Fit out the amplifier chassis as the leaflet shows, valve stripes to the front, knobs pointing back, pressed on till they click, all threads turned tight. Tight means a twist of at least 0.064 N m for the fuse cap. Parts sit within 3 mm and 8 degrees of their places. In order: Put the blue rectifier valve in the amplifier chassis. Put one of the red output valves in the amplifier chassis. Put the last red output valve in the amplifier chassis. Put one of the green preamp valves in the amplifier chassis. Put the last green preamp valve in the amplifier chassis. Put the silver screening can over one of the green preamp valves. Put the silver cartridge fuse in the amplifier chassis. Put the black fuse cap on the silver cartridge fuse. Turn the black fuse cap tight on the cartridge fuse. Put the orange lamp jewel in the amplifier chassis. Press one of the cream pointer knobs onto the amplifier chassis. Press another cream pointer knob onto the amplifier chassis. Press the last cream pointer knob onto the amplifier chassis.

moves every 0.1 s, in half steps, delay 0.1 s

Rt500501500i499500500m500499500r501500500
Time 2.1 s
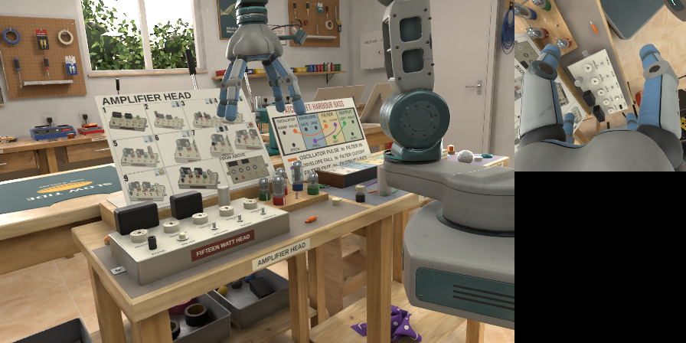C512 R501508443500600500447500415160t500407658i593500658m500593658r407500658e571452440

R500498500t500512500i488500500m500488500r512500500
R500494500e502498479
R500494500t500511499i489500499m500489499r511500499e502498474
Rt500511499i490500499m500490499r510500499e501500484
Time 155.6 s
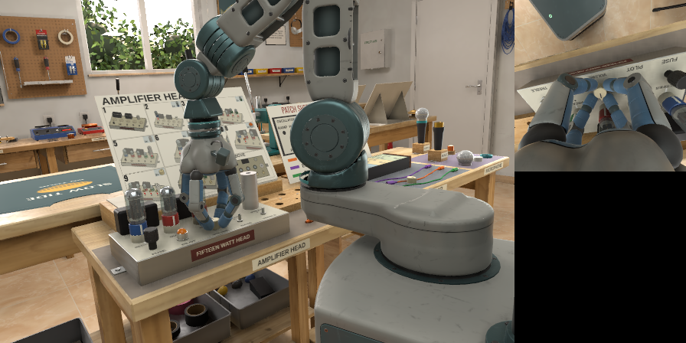C512 R476558422500600500407500537023t500479657i521500656m500522657r478500657e531452401

Rt500493500i507500501m500506500
Ri504500501r496500500
hold
hold
R502496499
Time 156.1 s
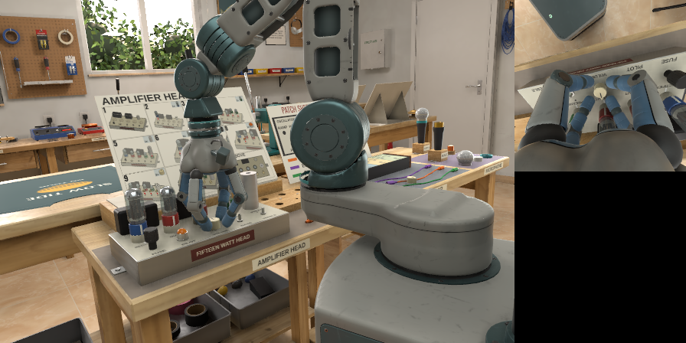C512 R476558422500600500407500537036t500472657i527500657m500527657r472500657e531452401

R502476499
R500454500
R501430502
R505412506500502500500
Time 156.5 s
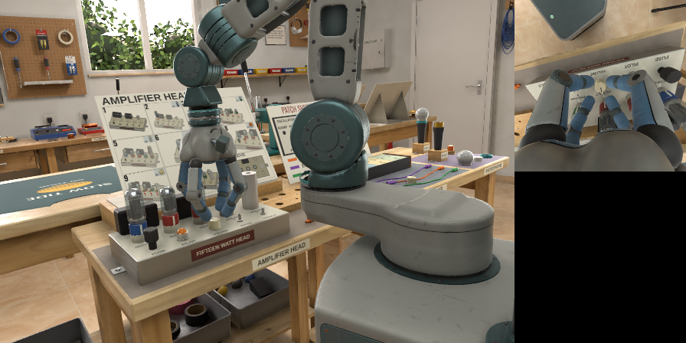C512 R476549422500600500407500537036t500472657i527500657m500527657r472500657e537452399

R518406518500508500500
R534412532499518498500
R551438548499526498500e539506498
R564468559499532498500
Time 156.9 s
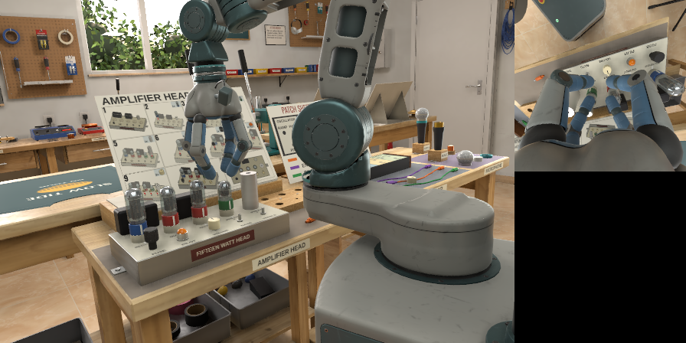C512 R483531429500600500412500547036t500472657i527500657m500527657r472500657e547454397

R571494565500536500500
R572510566500538500500
R572518566501538497500
R572522566501538497500
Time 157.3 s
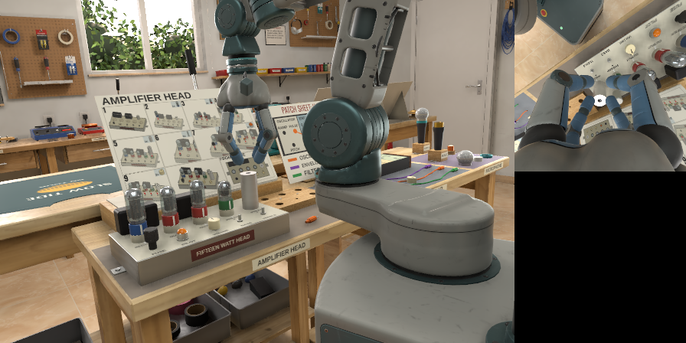C512 R498532443500600499428500569036t500472657i527500657m500527657r472500657e552454396

R571522565502536499500
R572520566502536499500
R572520566500536500500
R572522566500538500500
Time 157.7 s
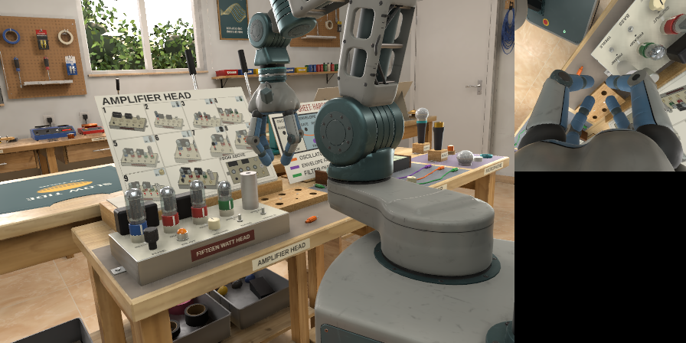C512 R513537457500600499449500586036t500472657i527500657m500527657r472500657e552453399

R571522565502538499500
R571520565502536499500
R572520566502536499500
R572522566502536499500
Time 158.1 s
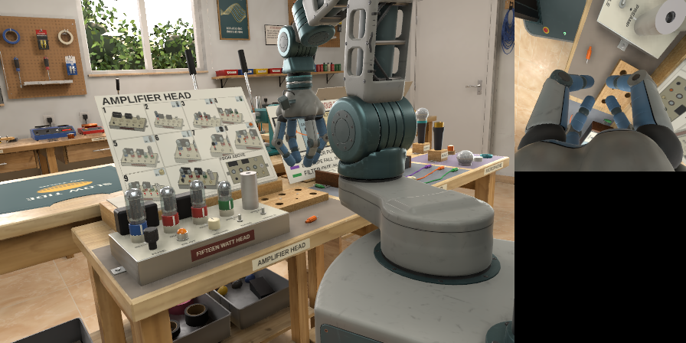C512 R529541471499600499474501597036t500472657i527500657m500527657r472500657e551452407

R572522566502536499500
R571520565502536499500
R571520565502538499500
R571522565502538499500
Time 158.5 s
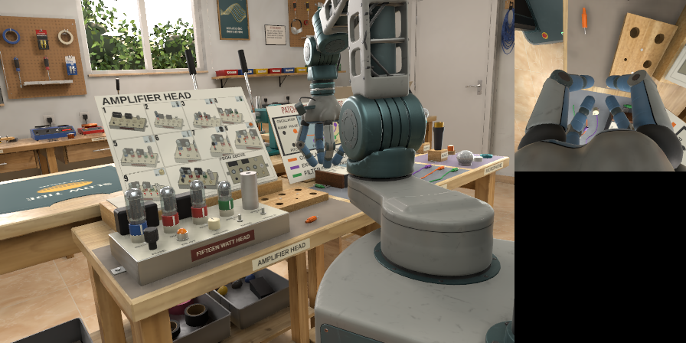C512 R544546485500600499501501600036t500472657i527500657m500527657r472500657e553452420

R572522566502536499500
R572522566502536499500
R571526565502536499500
R567532560502534499500
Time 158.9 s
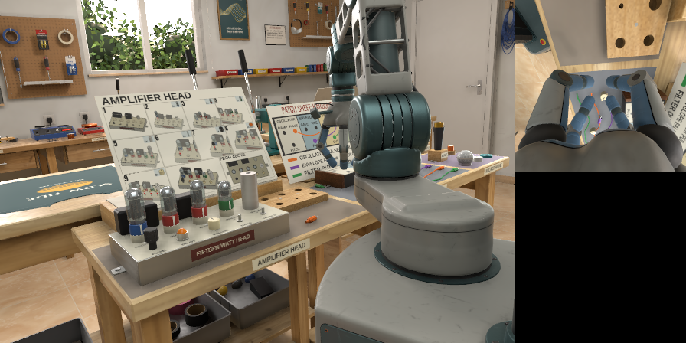C512 R559551499500600499528501596036t500472657i527500657m500527657r472500657e557455434

R558538551502530499500
R542542539502522499500
R523538522502512499500
R506530508
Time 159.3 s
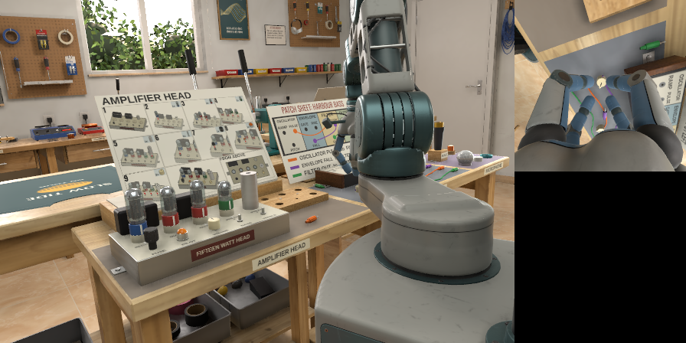C512 R569559508500600499544501590036t500472657i527500657m500527657r472500657e562460445

R500516500
hold
R500500500500500500500
hold
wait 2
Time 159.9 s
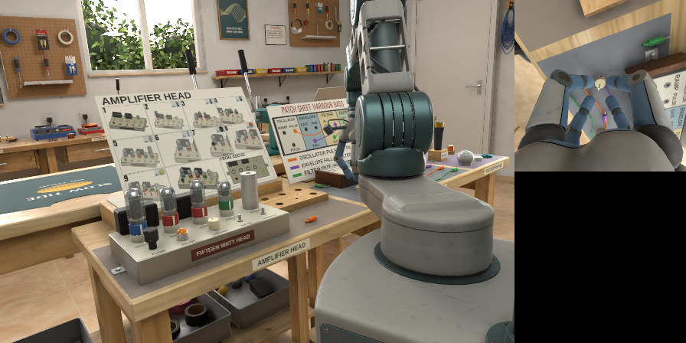C512 R569561508500600500544500590036t500472657i527500657m500527657r472500657e562461446

R500514500
R500528500500502500500
R500534500
R500532500
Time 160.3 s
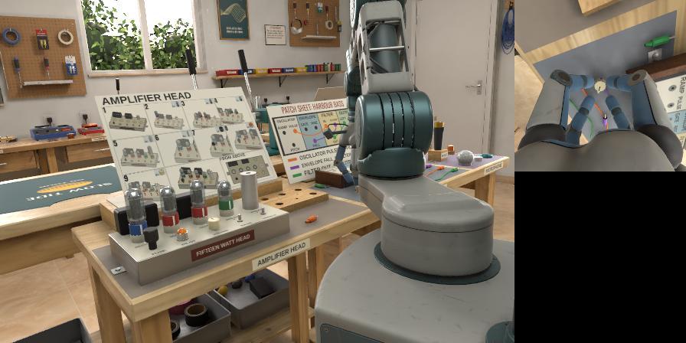C512 R569566508500600500545500589036t500472657i527500657m500527657r472500657e562462448

R500526500
R500520500
hold
hold
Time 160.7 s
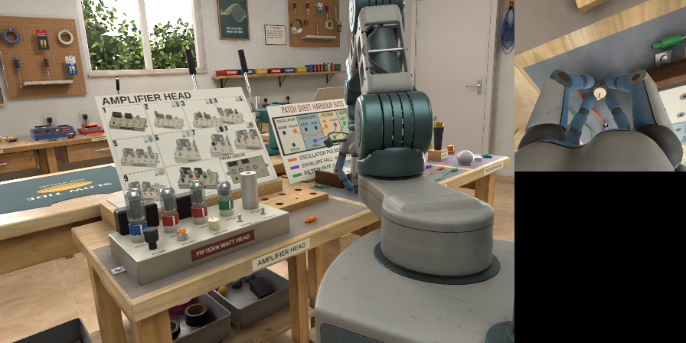C512 R569571508500600500545500589036t500472657i527500657m500527657r472500657e562463450

R500500500
hold
Rt500504500i496500500m500496500r504500500
hold
Rt500504500i496500500m500496500r504500500
Rt500504500i496500500m500496500r504500500
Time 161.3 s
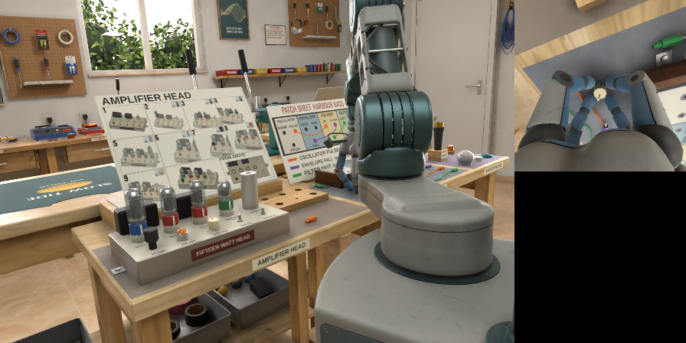C512 R569571508500600500545500589029t500476657i524500657m500524657r475500657e562463450

Rt500504500i496500500m500496500r504500500
Rt500504500i496500500m500496500r504500500
Rt500504500i496500500m500496500r504500500
Rt500504500i496500500m500496500r504500500
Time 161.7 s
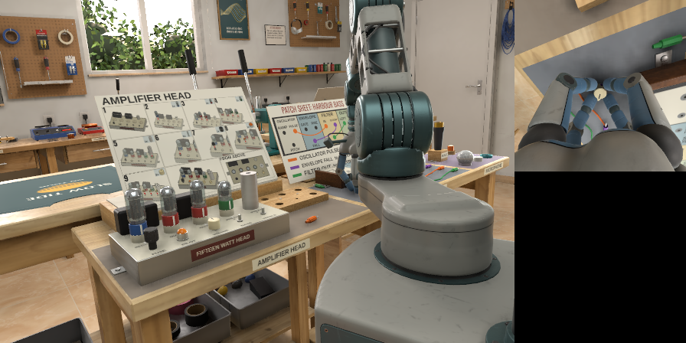C512 R569571508500600500545500589021t500480657i520500657m500520657r479500657e562463450

Rt500501499i497500498m500497498r503500498
Rt500505497i490500495m500490495r510500495
Rt500510494i484500491m500483491r516500491
Rt500511494i483500491m500483491r517500491
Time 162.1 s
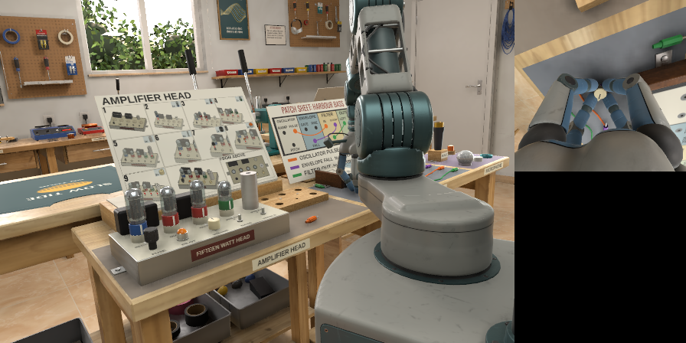C512 R569571508500600500545500589017t500482656i518500657m500519657r481500657e562463450

R500496500t500510495
R496478497500498500500t500509496i484500492
R492456493500494500500
R476442479500482500500
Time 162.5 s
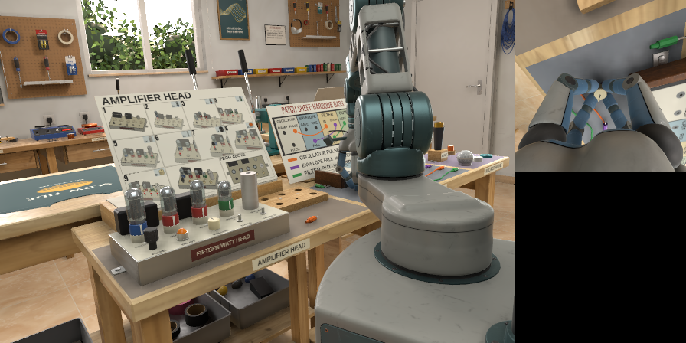C512 R568566508500600500543500590017t500482656i518500656m500518657r482500656e561462447

R462438465500472500500e488470446
R453446457500466500500
R453458452498464501500
R450468454498462501500
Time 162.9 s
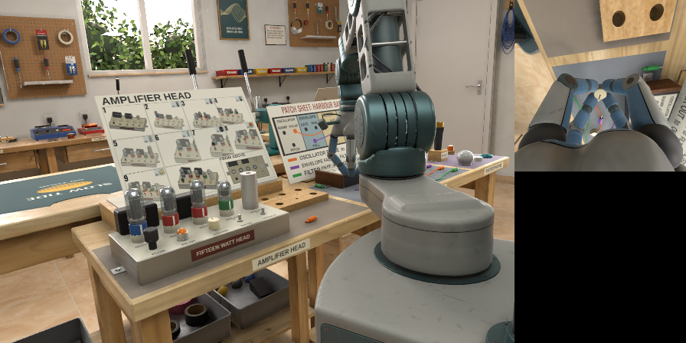C512 R559555499500600501521499598017t500482656i518500656m500518657r482500656e558456435

R448472455498462501500
R450476454498462501500
R451478453499462498500
R450480454499464498500
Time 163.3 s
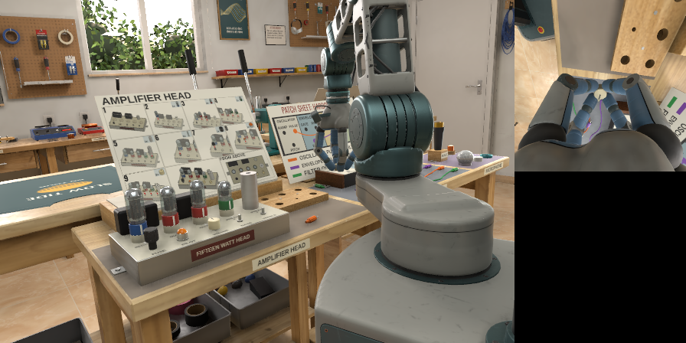C512 R549549489500600501492499600017t500482656i518500656m500518657r482500656e555453424

R450482454498464501500
R451484453498462501500
R451484453498462501500
R450486454498464501500
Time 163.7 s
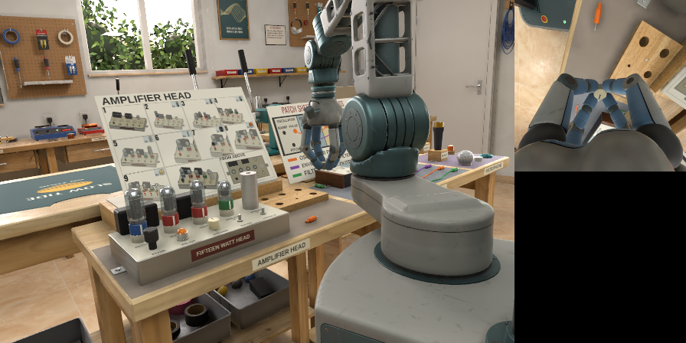C512 R538546479500600500466500594017t500482656i518500656m500518657r482500656e553452414

R450486454500464500500
R450486456500462500500
R450486454498462501500
R451486453498464501500
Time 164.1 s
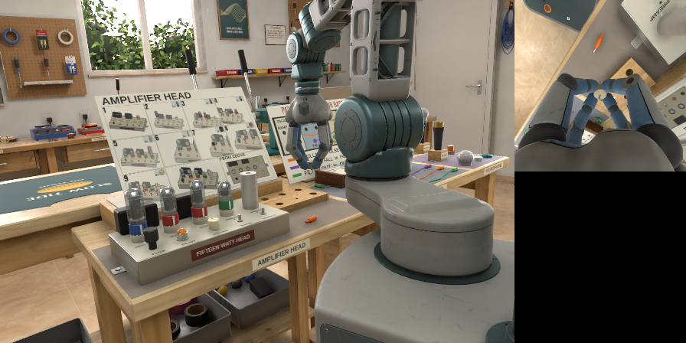C512 R527543469500600500441500581017t500482656i518500656m500518657r482500656e553452407

R451486453500464500500
R451486453500462500500
R450486456498462501500
R450486454497464499500
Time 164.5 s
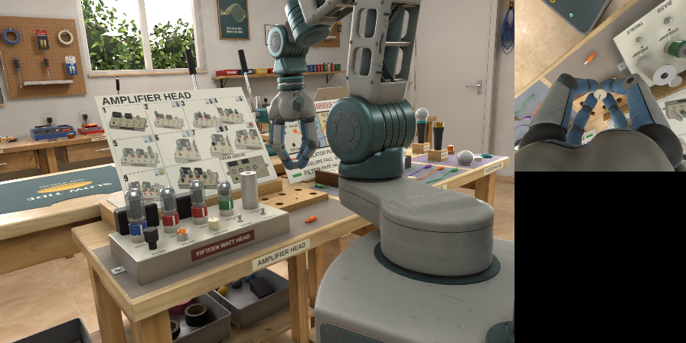C512 R517540459500600501421499562017t500482656i518500656m500518657r482500656e554453401

R450488454497464499500
R450490454498462501500
R450492456500462500500
R451496453500464500500
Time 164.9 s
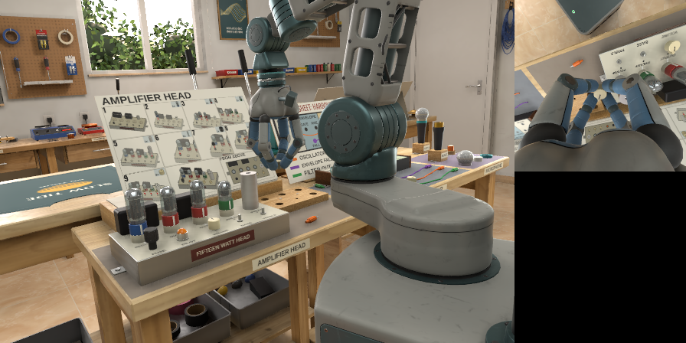C512 R506537449500600500407500538017t500482656i518500656m500518657r482500656e554454399

R450500451498464501500e501500506
R451504453498462501500
R450510456498462501500
R450524454500464500500
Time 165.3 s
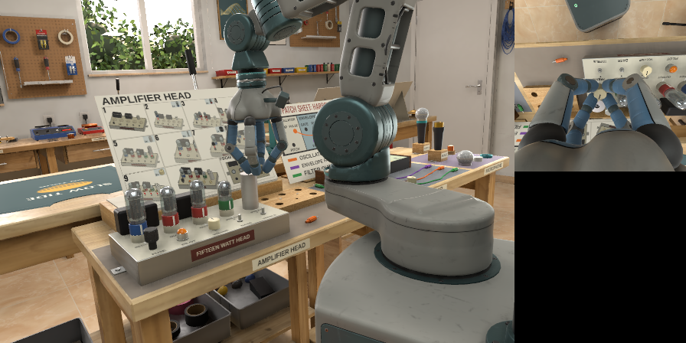C512 R496538439500600500401500511017t500482656i518500656m500518657r482500656e553454400

R453538457500466500500
R466550468498474501500
R478558480499482503500
R488552490
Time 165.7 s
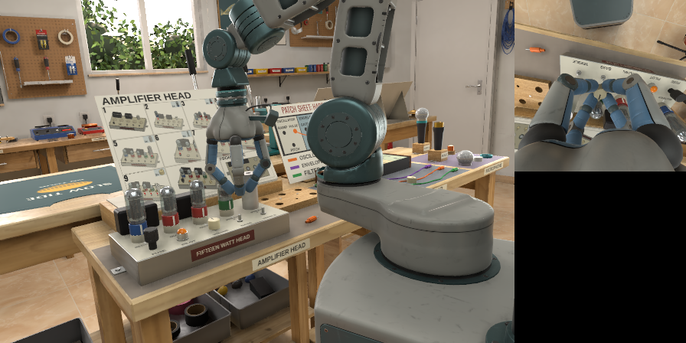C512 R488549432501600500400501491017t500482656i518500656m500518657r482500656e546452403

R496536497
R501518502500500500500
R503506501
hold
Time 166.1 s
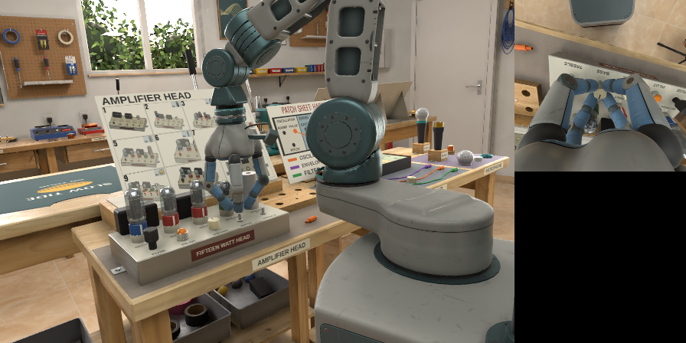C512 R488554432500600500401500490017t500482656i518500656m500518657r482500656e543452404

hold
hold
R503508501
R503514501500502500500
R503518501
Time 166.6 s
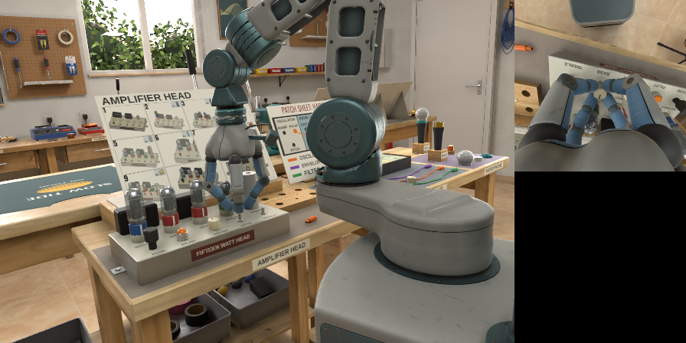C512 R488555432500600500401500490017t500482656i518500656m500518657r482500656e543452405

R500518500
R500512500
hold
hold
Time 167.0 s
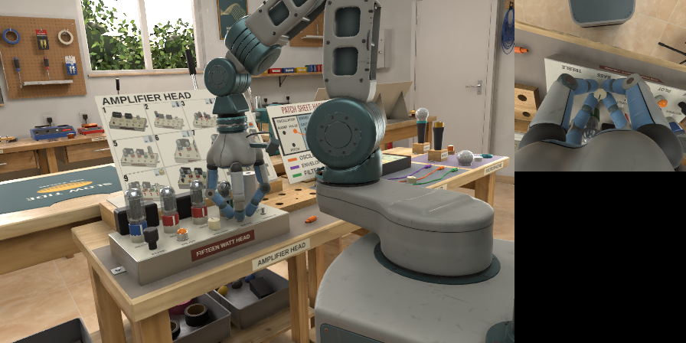C512 R488558432500600500400500491017t500482656i518500656m500518657r482500656e541452405

hold
R500508500t500513493i478500487m500477487r522500488
R500516500t500514493i476500486m500476486r523500487
R500518500m500475485r523500486e494500514
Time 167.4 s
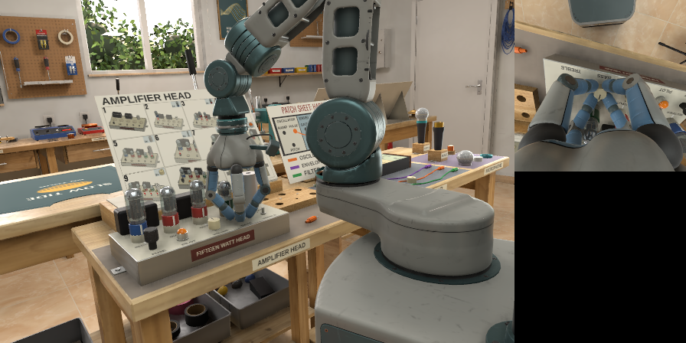C512 R488559432500600500400500491016t500483656i517500656m500518656r482500656e540452406

R500520500t500514493i476500486e495500516
R503520501e493500513
R503516501
R503508501
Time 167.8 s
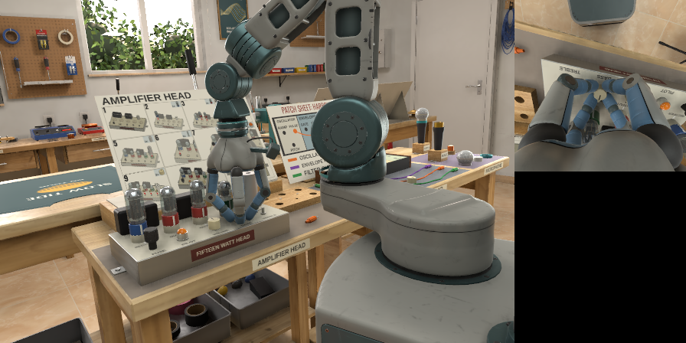C512 R488560432500600500400500491016t500483656i517500656m500518656r483500655e541452408

R502500499
R502494499e508500507
R502490499e511498508
hold
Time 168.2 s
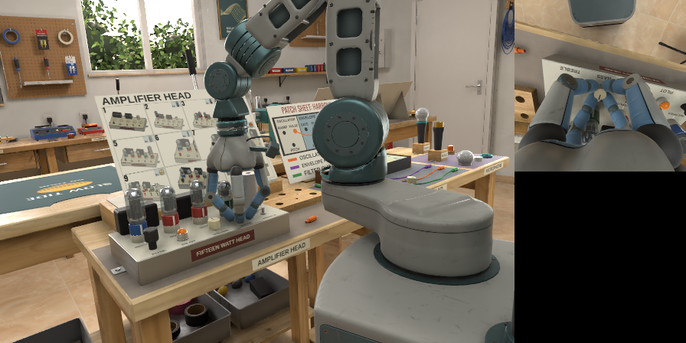C512 R488559432500600500400500491016t500483656i518500656m500518656r482500656e542452409

hold
Rt500511494i482500490m500481490r518500490
R501490502t500504498i494500497m500493497r506500497
Rt500499500i501500500m500501500r499500500
Rt500497500i503500500m500503500r497500500
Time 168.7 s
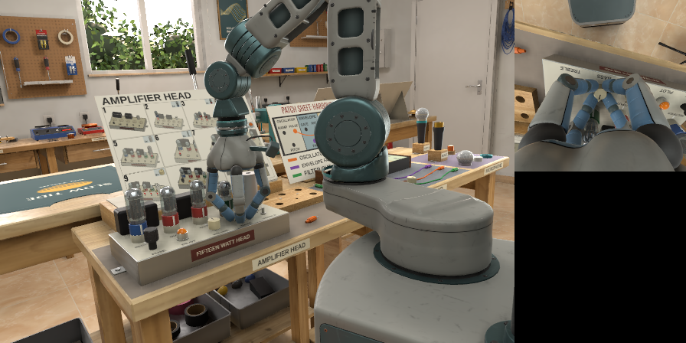C512 R488559432500600500400500491018t500482656i519500657m500519657r481500656e542452409

Rt500495500i504500500m500504500r495500500
Rt500492500i507500499m500506499r493500500
Rt500494501i506500500m500506500r495500501
Rm500504500r496500501
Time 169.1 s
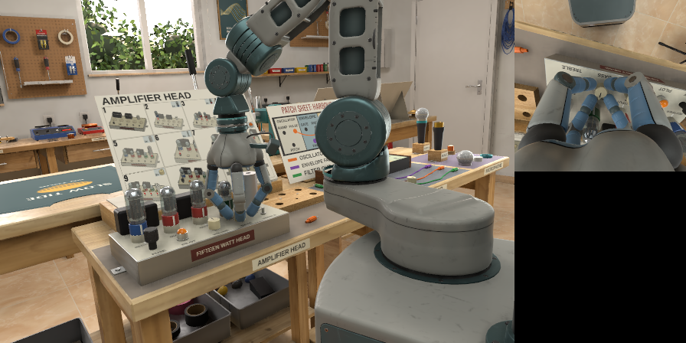C512 R488558432500600500400500491030t500475656i524500657m500525657r475500656e543452408

Rt500499501i502500501
Re506500508
R500496500
R502478499
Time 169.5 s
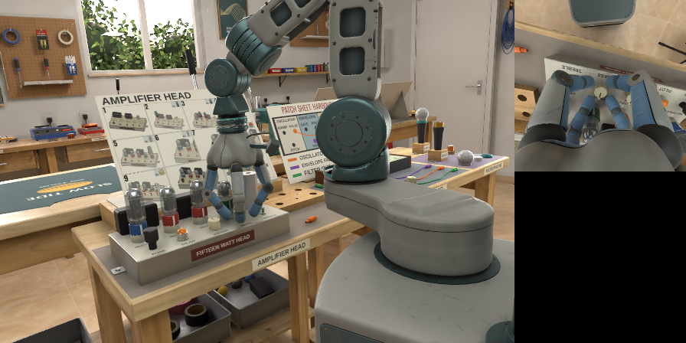C512 R488558432500600500400500491035t500473657i528500657m500527657r473500657e543452409

R502456499
R507430505500504500500
R518416513500510500500
R537420528500518500500t500499500
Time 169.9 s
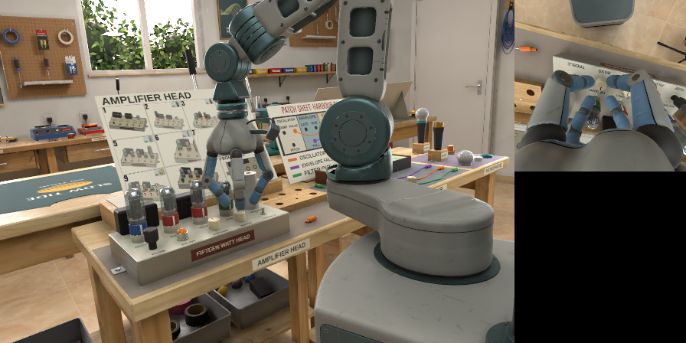C512 R489546433500600500400500493035t500473658i528500658m500527657r473500657e552453406

R555436542499526498500
R568460550499534498500
R572484553499536498500
R575502554500536500500
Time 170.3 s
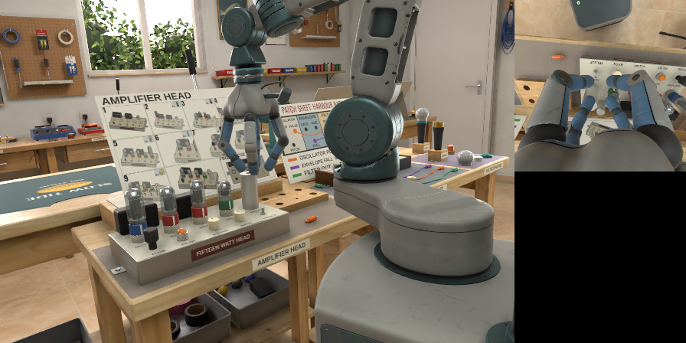C512 R501535441500600500401500513036t500472658i528500658m500527657r473500657e561454403

R576510556500536500500
R576512556499538498500e516496501
R573512555501538497500
R573514555502536499500
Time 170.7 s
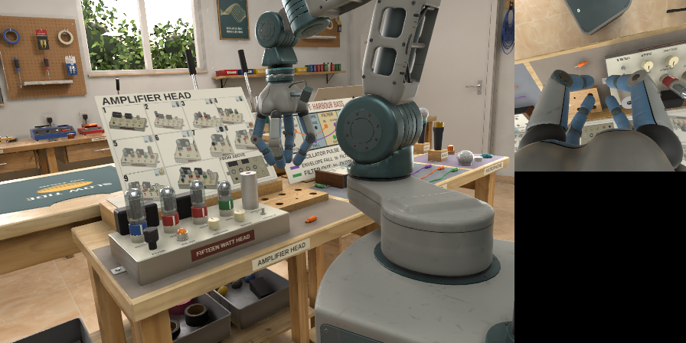C512 R517537453500600499408500539036t500472658i528500658m500527657r473500657e564453402

R572514553502536499500
R575512554502536499500
R573512555502536499500
R573512555500536500500
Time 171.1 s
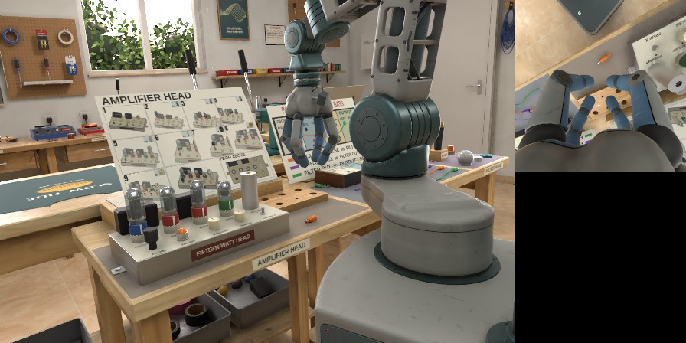C512 R533540465500600500422500562036t500472658i528500658m500527657r473500657e565452405

R573512555500536500500
R575512554502536499500
R575512554502536499500
R573512555502536499500
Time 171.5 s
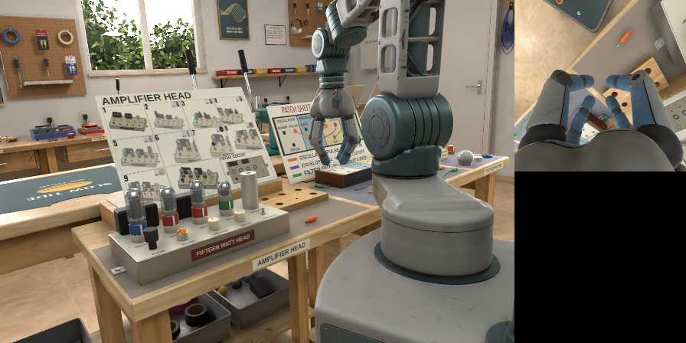C512 R548542477499600500441500581036t500472658i528500658m500527657r473500657e565452413

R573514555502536499500
R572514553502536499500
R574512552501536497500
R573512555501536497500
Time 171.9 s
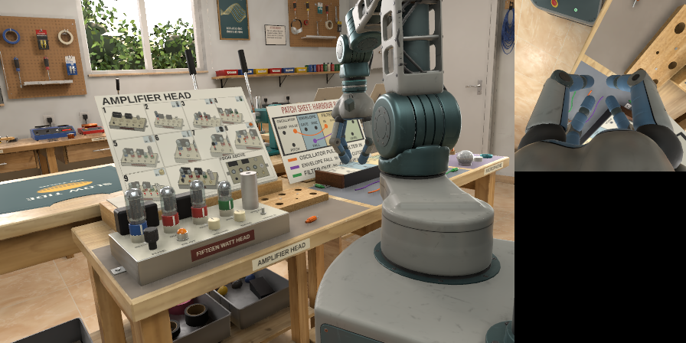C512 R564545488499600500465500594036t500472658i528500658m500527657r473500657e568453423

R573512555502538499500
R575514554500538500500
R575514554502536499500
R573514555502536499500
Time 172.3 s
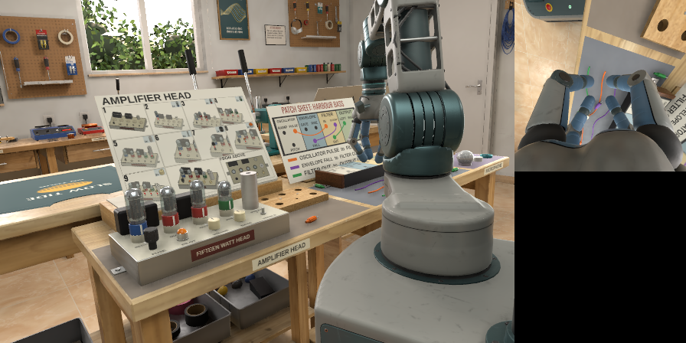C512 R580548500500600499492501600036t500472658i528500658m500527657r473500657e573456436

R573512555502536499500
R573512555502536499500
R573514555502536499500
R572518553502536499500
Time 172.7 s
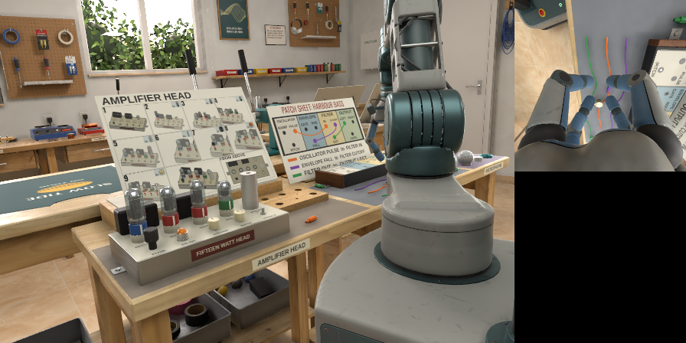C512 R596551512500600499519501598036t500472658i528500658m500527657r473500657e580464448

R568524550502534499500
R559532544502528499500
R544536534502522499500
R525536519502512499500
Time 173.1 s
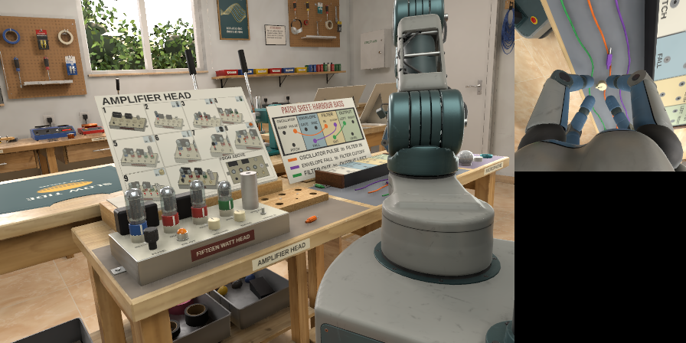C512 R609556522499600499541501591036t500472658i528500658m500527657r473500657e587474458

R508530507
R501516502
R498506501502500499500
hold
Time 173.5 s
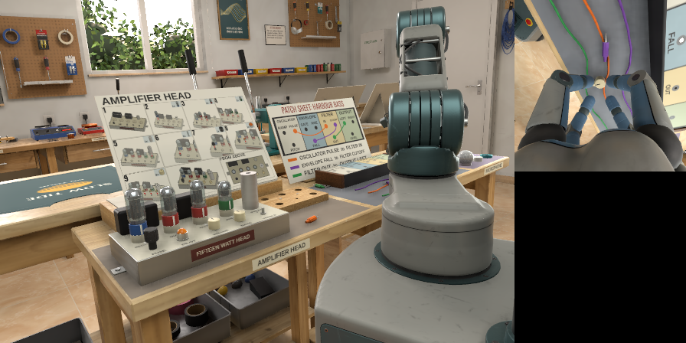C512 R612562524500600500544501590036t500472658i528500658m500527657r473500657e588476459

hold
hold
hold
R502512499
